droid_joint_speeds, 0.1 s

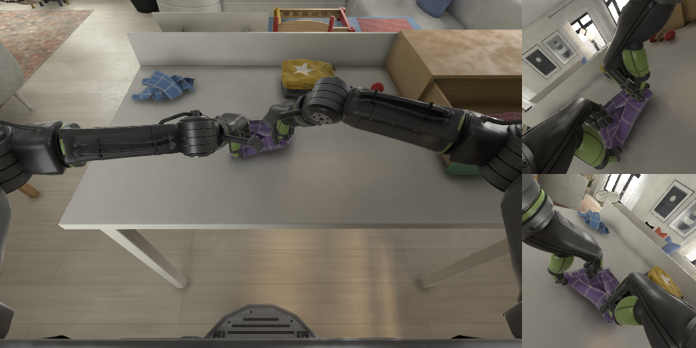R joints 77 33 -85 99 53 -57 49, 542 -42 914, 0 10 -100, 90 43 4, 0, tips 12 53 120, 21 42 123, 0 56 126, -11 42 119, -28 49 110. L joints 78 35 -97 107 29 -57 79, 540 51 893, 19 -12 -97, -95 24 -21, 43, tips 15 -17 124, 21 -76 125, 4 -76 126, -13 -76 122, -28 -78 109. Torso joints 416. Base. Head 0 54. Camera 97 0 1376, 59 0 -81, 0 -100 0

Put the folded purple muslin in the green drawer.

[0.00, 0.00, 0.00, 0.00, 0.00, 0.00, 0.00, 1.00, 0.000, 0.000, 0.000, 0.000, 0.000, 0.000, 0.000, 0.000, 0.000, 0.000, 0.000, 0.000, 0.000, 0.000, 0.000, -0.12, -0.01, -0.01, 0.02, -0.15, -0.02, 0.07, 0.54, 0.000, 0.000, 0.000, 0.000, 0.000, 0.000, 0.000, 0.000, 0.000, 0.000, 0.000, 0.000, 0.000, 0.000, 0.000, 0.000, 0.000, 0.000, 0.00, 0.00, 0.00]
